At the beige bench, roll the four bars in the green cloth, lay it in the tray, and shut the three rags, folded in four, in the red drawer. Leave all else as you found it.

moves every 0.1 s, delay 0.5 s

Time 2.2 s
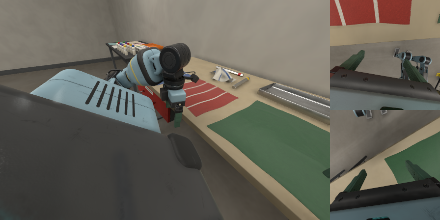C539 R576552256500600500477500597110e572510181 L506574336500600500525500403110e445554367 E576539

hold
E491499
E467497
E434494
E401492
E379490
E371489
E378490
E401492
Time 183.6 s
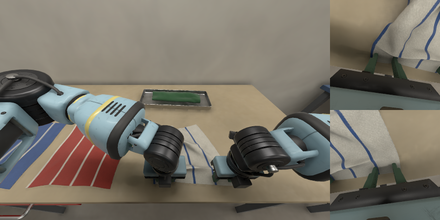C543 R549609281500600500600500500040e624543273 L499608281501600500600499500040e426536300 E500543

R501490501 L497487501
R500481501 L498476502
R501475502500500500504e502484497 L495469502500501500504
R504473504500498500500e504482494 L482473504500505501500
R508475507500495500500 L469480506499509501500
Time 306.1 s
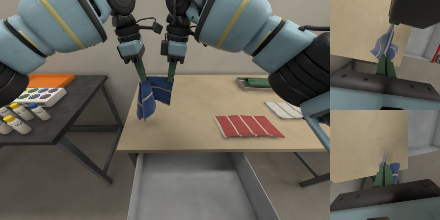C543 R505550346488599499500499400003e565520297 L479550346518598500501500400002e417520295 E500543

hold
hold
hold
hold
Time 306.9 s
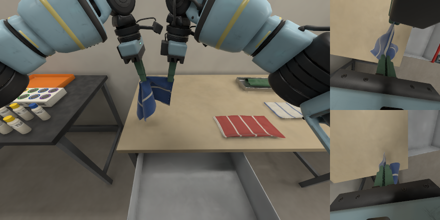C543 R505550346488599499500499400003e565520297 L479550346518598500501500400002e417520295 E500543

hold
hold
R497496500 L497496500
R493490500 L493490500
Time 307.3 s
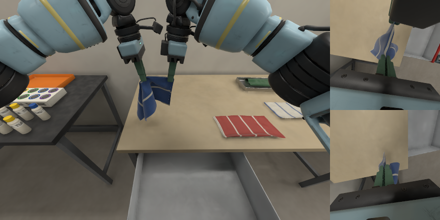C543 R505550346488599499500499400003e565520297 L479550346518598500501500400002e417520295 E500543

R489484499500500501500 L489484499
R486479499 L486479499
R484476499 L483476500
R482475499501500501500 L482474500
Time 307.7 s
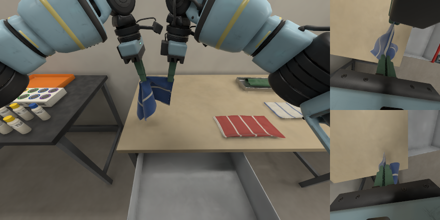C543 R504550346488599499500499400003e564520297 L479549346518598500501500400002e417520295 E500543

R483477499 L483477500
R487481499500500501500 L487481499
R491487500 L491487499e498489495
R495492501 L495492500e499489495
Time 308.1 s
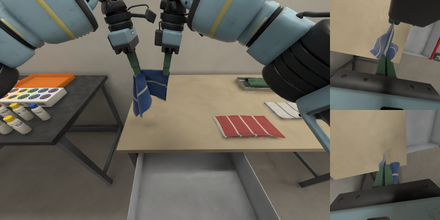C543 R498541346487599499500499400003e556515295 L473540346518598500500500400002e416516293 E500543

R498496500 L498496501
hold
L500500500
hold
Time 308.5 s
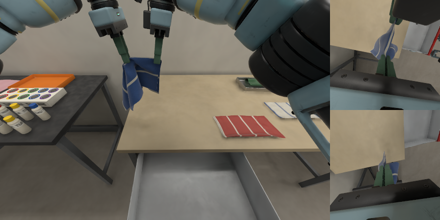C543 R492532346485599500500500400003e545510292 L467532346518598500500500400002e415512291 E500543

hold
L500500500500500500528
hold
hold
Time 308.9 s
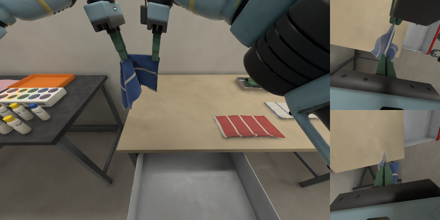C543 R492531346485599500500500400003e543509291 L466531346518598500500500400002e415510290 E500543

hold
hold
hold
hold
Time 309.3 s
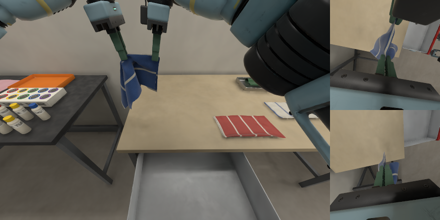C543 R492531346485599500500500400003e543509291 L466531346518598500501500400018e415510290 E500543

hold
L495498500500500499514
L490496500500500498500
L484496500500500497500
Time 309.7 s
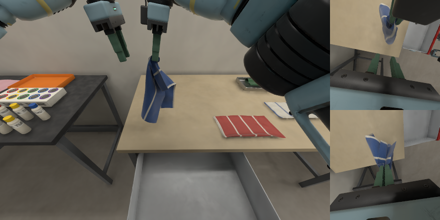C543 R492531346485599500500500400003e544509291 L466531346518598500500500400030e415510290 E500543

L480499501500501496500
L478507501500501494500
L479516502500500493500
L479523502500500493500
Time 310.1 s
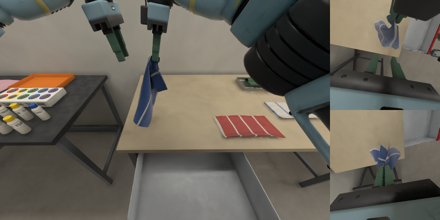C543 R492531346485599500500500400003e543509291 L464530346519598500501500400045e413510290 E500543

L480526502500500493500
L480527502500500492500e473519492
L481526502500500492500
L483522502500500494500
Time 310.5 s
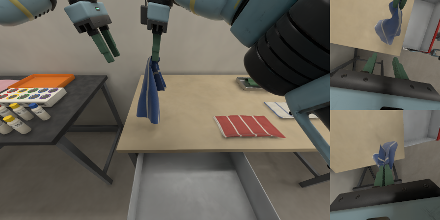C543 R492531346485599500500500400003e544509291 L455533346527596500500500400044e403515288 E500543

L487518502500500495500
L491512501500500496500
L494508501
L497504501
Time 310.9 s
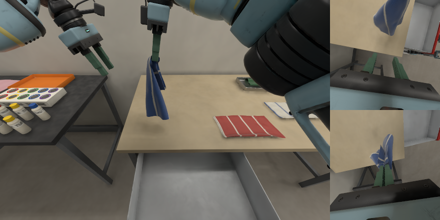C543 R492531346485599500500500400003e544509291 L446545347538592501500501400044e391524285 E500543

hold
hold
hold
hold
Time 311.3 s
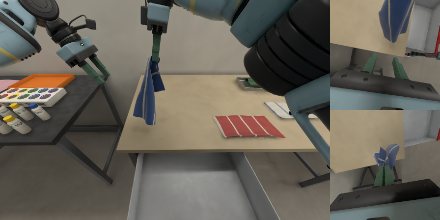C543 R492531346485599500500500400003e544509291 L442551348543590501500501400044e387529283 E500543

hold
hold
hold
hold
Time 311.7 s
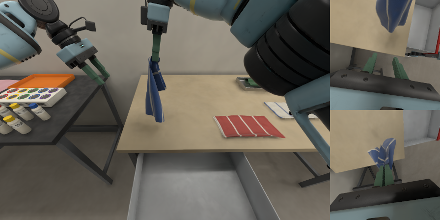C543 R492531346485599500500500400003e544509291 L441551348543590501500501400044e387530283 E500543

R500501500
R502505501 L501502500
R504510501500500499500 L503505500500500501500
R508516501500500498500 L505508500500500502500
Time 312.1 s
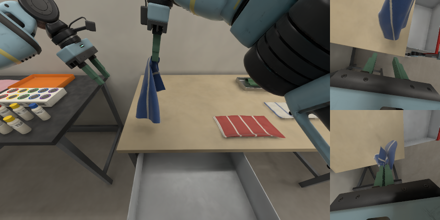C543 R492531346485599500500500400003e544509291 L441551348543590501500501400044e387530283 E500543

R513520502501500498500 L507509501500500503500
R518523503 L507511501499500504500
R522522504500500499500 L508512501499500504500
R524522504 L508512501500500504500
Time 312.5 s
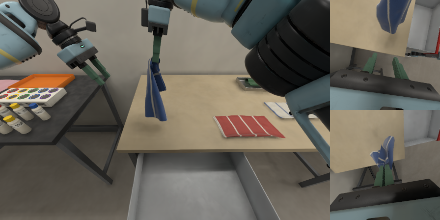C543 R493534346486599500500500400003e546510292 L442552348543590501500501400044e387530283 E500543

R525522504 L508512501500500504500
R525523504499500499500 L508512501500500504500
R524523504 L509512501500500504500
R523522504500499499500 L508512501500500504500
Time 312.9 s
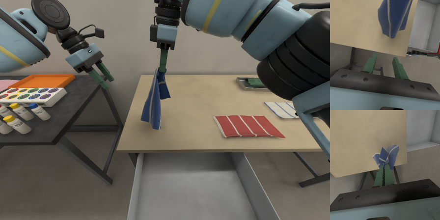C543 R500543347488599501500501400003e557516296 L445557348538593500500500400044e389531285 E500543

R524522504 L508512501500500504500
R523522504500500499500 L508512500500500504500e506499504
R523523504500501498500 L508512500500500504500e505499502
R523523504500500498500 L508512501500500504500
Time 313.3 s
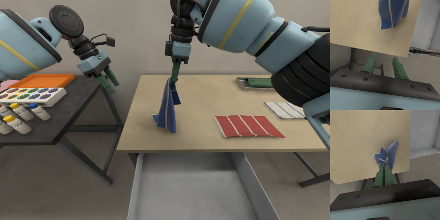C543 R511554349489599500500500400003e569522298 L449562349532595500500500400044e392532287 E500543

R523522504500500499500 L508512502500500504500
R523524504500500499500 L508514501500500504500
R523523504500500498500 L508512501500500504500
R523523504500500498500 L508511500500500504500
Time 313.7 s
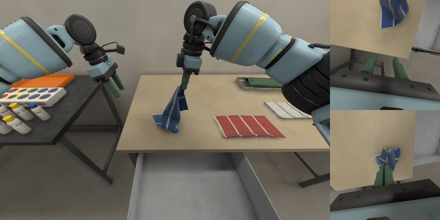C543 R521564350492600500500500400003e578527298 L452567349526597500500500400044e394532288 E500543

R523523504500500498500 L507511501500500504500
R523522504500500498500 L508512501500500504500
R523523503500500497500 L508512501500500504500
R520520502 L507510501500500504500
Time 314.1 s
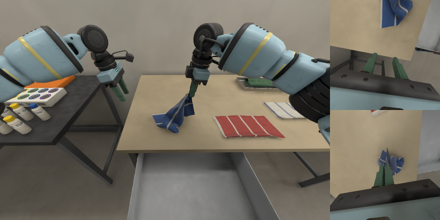C543 R532574352494600500500500400003e586533297 L456573350520598500500500400044e398533290 E500543

R517517502500500498500 L506509501500500503500
R511511501500500498500 L504506500
R507507501 L501504500500500501500
hold
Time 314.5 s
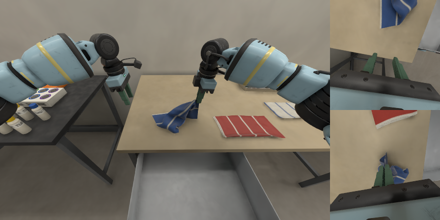C543 R542584354497600500501500400003e592538295 L460578350514599500500500400044e402535293 E500543

R501501500
hold
R500500500
hold
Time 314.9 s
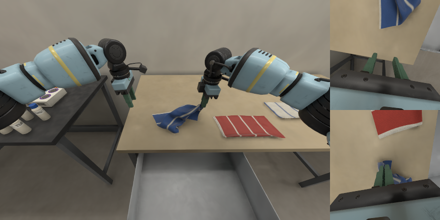C543 R547590354500600500501500400003e595540294 L461581350511599500500500400044e404535294 E500543

L501500500
L503500499500498500500
L506501498500496500500
R500500500500500501500 L510503497500493501500
R501500501 L515505495500491501500e506497502
R501500501500500501500 L518505493499489501500
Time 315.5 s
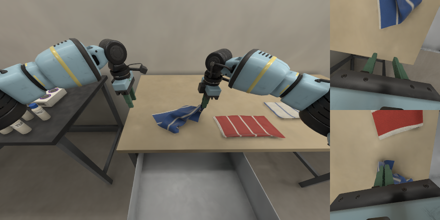C543 R548590354500600500500500400003e595540294 L461581350510599499500499400044e404535294 E500543

R501500500500500502500 L519505493499487501500
L521505493500487501500
R501501500500500502500 L521506493499487502500
L520505493499486502500
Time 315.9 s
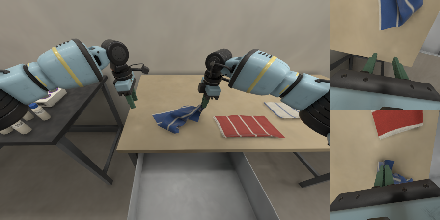C543 R548590354499600500500500400003e595541294 L465582349510600500508499400044e406535294 E500543

R501500501500501502500 L520506493500486501500
L520506492500487501500
R501500500500500502500 L520506492499487501500
R501500500 L521506492499487501500
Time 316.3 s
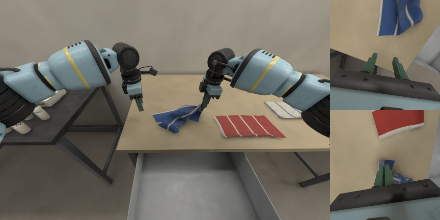C543 R548589354497600500501500400003e596541293 L474584346508600501527499404044e412534296 E500543

R501500501500500502500 L521506493499487501500e517497503
L520506493499486502500
R501500500500500501500 L520505493500486502500
R501501500500500502500 L521506492500487501500
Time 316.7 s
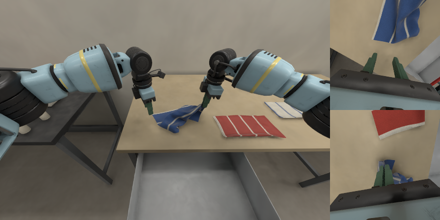C543 R548589355494600500500500400003e597541293 L483586342505600501547499412044e418535298 E500543

L521505492500487501500
R500500500500500501500 L518505493499488501500
R500500500500500501500 L515505495499490501500
R501500500500500501500 L511503496500493500500
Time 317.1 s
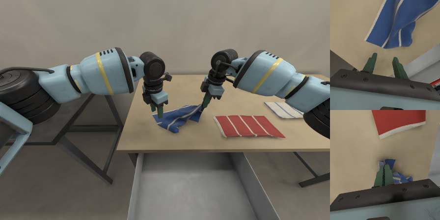C543 R549590355492600500500500400003e598542293 L492589339502600501564499424044e426535299 E500543

R501500500500500501500 L508502497500495500500
hold
hold
L500500500
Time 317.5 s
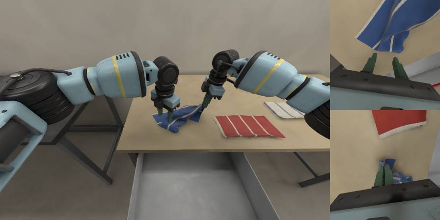C543 R549590355489599500500500400003e599542292 L500592336500600500578500437044e433536300 E500543

hold
hold
L500502500
L500505500500499500500
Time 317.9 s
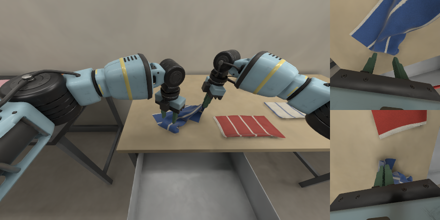C543 R549590355488599500500500400003e599542292 L503593335500600500582500442044e435536300 E500543

L500509500
L500512500500498500500
L500515500500497500500
L499518500500497500500
L499518500500498500500e499507500
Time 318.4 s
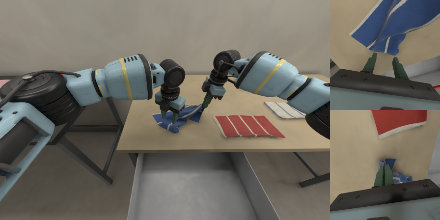C543 R549590355488599500500500400003e599542292 L503594335500600500582500443044e435537300 E500543

L500518501e501505500
L500516500500499500500
L500514500
L500510500
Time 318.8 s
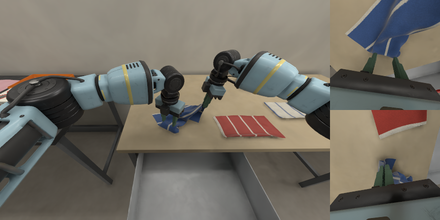C543 R549590355488599500500500400003e599542292 L503600335500600500584500446044e435541300 E500543

L500508500
L500504500
hold
hold
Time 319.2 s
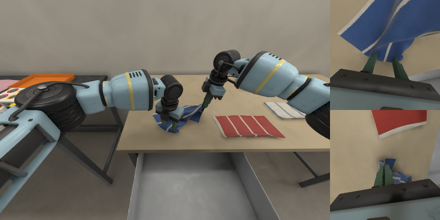C543 R549590355488599500500500400003e599542292 L503607335500600500585500447044e435543300 E500543

L500503500500500501495
hold
R500500501
hold
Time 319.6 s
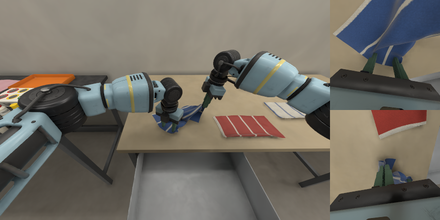C543 R549590355488599500500500400003e599542292 L503608335500600500585500447044e435544301 E500543

L499503500500500501497
L499503500500500501506
hold
hold
L499503501500500501496
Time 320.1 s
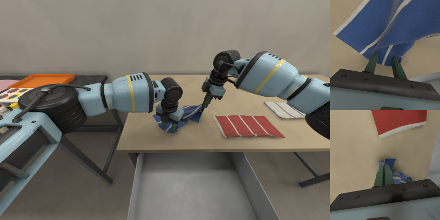C543 R549590355488599500500500400003e599542292 L503608335500600500585500447039e435544301 E500543

hold
hold
L499503500500500501496
hold
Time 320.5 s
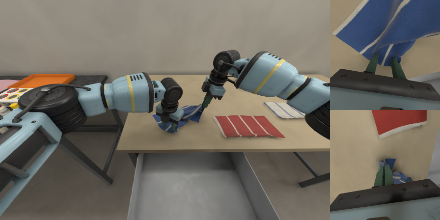C543 R549590355488599500500500400003e599542292 L504608335500600500585500447036e435544301 E500543

hold
hold
L499503500500500500495
hold
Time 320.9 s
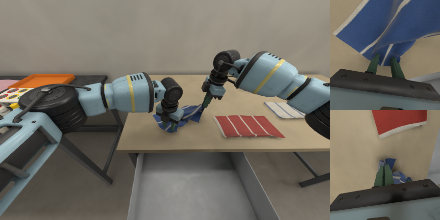C543 R549590355488599500500500400003e599542292 L504608335500600500585500447028e435544301 E500543

hold
hold
L499503500500500501496
hold
L499503500500500501495
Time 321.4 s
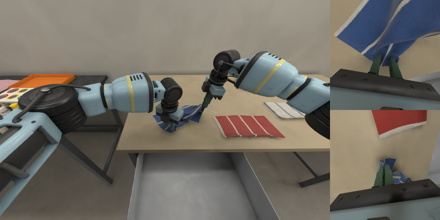C543 R549590355488599500500500400003e599542292 L504608335501600500585499447024e435544300 E500543

hold
hold
hold
L498503501500500501496
hold
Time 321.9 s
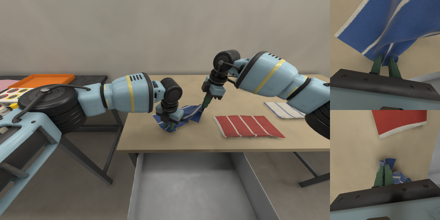C543 R549590355488599500500500400003e599542292 L504608335501600500585499447016e435544301 E500543

L499503500500500501494
L499503500500500501494
hold
hold
hold
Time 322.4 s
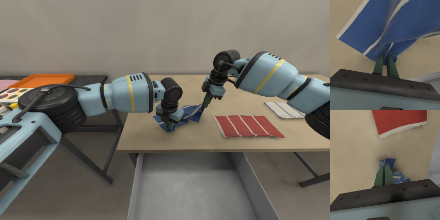C543 R549590355488599500500500400003e599542292 L504608335501600500585500447012e435544301 E500543

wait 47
R499499500 L499500500500501500500
R499497500 L497496501500503500500
R499495501500500499500 L496490502499506501500
R498494501500500498500 L495484502499508501495
R498493500500500498500 L495481502500510500500
